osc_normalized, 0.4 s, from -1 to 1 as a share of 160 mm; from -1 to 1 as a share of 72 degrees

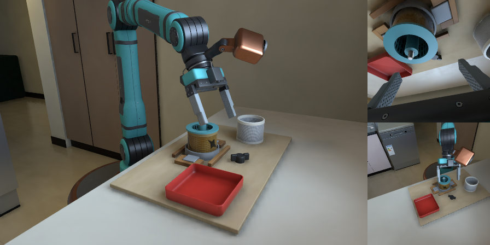R 573 -348 116, 45 -23 -86, 33 94 -8, 104. Camera 775 -963 321, -41 85 -32, 90 43 -2

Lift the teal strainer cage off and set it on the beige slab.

[-0.310, 0.075, 0.038, -0.050, -0.189, -0.162, -0.89]
